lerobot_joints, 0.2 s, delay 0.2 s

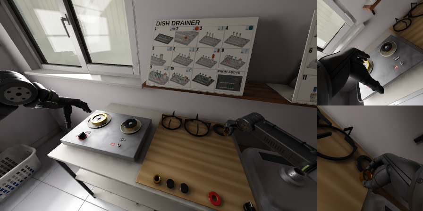R joints 69 45 -72 74 55 -56 35, 669 -284 878, 2 0 -100, 100 -1 2, 28, tips 12 17 104, 20 58 105, 5 58 105, -8 35 48, -18 35 43. L joints -67 79 95 124 87 -81 23, 387 417 1086, 0 0 -100, -100 0 0, 81, tips 13 10 103, 18 -89 104, 3 -90 105, -11 -90 102, -24 -88 86. Torso joints 684. Base. Camera 139 21 1373, 80 19 -56, 23 -97 0
{"right_j1.pos": 69.3, "right_j2.pos": 44.7, "right_j3.pos": -72.5, "right_j4.pos": 74.5, "right_j5.pos": 54.5, "right_j6.pos": -55.5, "right_j7.pos": 34.9, "right_grip.pos": 35, "right_thumb_x.pos": 12.3, "right_thumb_y.pos": 17.4, "right_thumb_z.pos": 104.4, "right_index_x.pos": 20.0, "right_index_y.pos": 58.5, "right_index_z.pos": 105.2, "right_middle_x.pos": 5.4, "right_middle_y.pos": 58.4, "right_middle_z.pos": 104.6, "right_ring_x.pos": -8.2, "right_ring_y.pos": 35.1, "right_ring_z.pos": 47.5, "right_little_x.pos": -18.3, "right_little_y.pos": 35.1, "right_little_z.pos": 43.1, "left_j1.pos": -67.0, "left_j2.pos": 78.7, "left_j3.pos": 95.0, "left_j4.pos": 124.4, "left_j5.pos": 87.4, "left_j6.pos": -81.2, "left_j7.pos": 23.4, "left_grip.pos": 100, "left_thumb_x.pos": 12.6, "left_thumb_y.pos": 10.4, "left_thumb_z.pos": 103.3, "left_index_x.pos": 17.7, "left_index_y.pos": -89.1, "left_index_z.pos": 104.2, "left_middle_x.pos": 3.3, "left_middle_y.pos": -89.6, "left_middle_z.pos": 105.2, "left_ring_x.pos": -10.5, "left_ring_y.pos": -90.1, "left_ring_z.pos": 102.1, "left_little_x.pos": -23.6, "left_little_y.pos": -87.9, "left_little_z.pos": 85.7, "t1.pos": 684.1, "forward.pos": 0.0, "left.pos": 0.0, "turn_left.pos": 0.0}

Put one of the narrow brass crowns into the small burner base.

{"right_j1.pos": 72.0, "right_j2.pos": 45.5, "right_j3.pos": -71.1, "right_j4.pos": 76.4, "right_j5.pos": 56.3, "right_j6.pos": -59.7, "right_j7.pos": 34.0, "right_grip.pos": 17, "right_thumb_x.pos": 14.3, "right_thumb_y.pos": 30.4, "right_thumb_z.pos": 101.4, "right_index_x.pos": 19.1, "right_index_y.pos": 51.7, "right_index_z.pos": 103.4, "right_middle_x.pos": 5.3, "right_middle_y.pos": 52.5, "right_middle_z.pos": 102.7, "right_ring_x.pos": -8.2, "right_ring_y.pos": 35.8, "right_ring_z.pos": 46.8, "right_little_x.pos": -18.1, "right_little_y.pos": 35.3, "right_little_z.pos": 43.1, "left_j1.pos": -66.9, "left_j2.pos": 78.7, "left_j3.pos": 95.0, "left_j4.pos": 124.4, "left_j5.pos": 87.4, "left_j6.pos": -81.2, "left_j7.pos": 23.5, "left_grip.pos": 100, "left_thumb_x.pos": 12.6, "left_thumb_y.pos": 10.4, "left_thumb_z.pos": 103.3, "left_index_x.pos": 17.7, "left_index_y.pos": -89.1, "left_index_z.pos": 104.2, "left_middle_x.pos": 3.3, "left_middle_y.pos": -89.6, "left_middle_z.pos": 105.2, "left_ring_x.pos": -10.5, "left_ring_y.pos": -90.1, "left_ring_z.pos": 102.1, "left_little_x.pos": -23.6, "left_little_y.pos": -87.9, "left_little_z.pos": 85.7, "t1.pos": 684.1, "forward.pos": -0.1, "left.pos": -0.1, "turn_left.pos": 0.0}
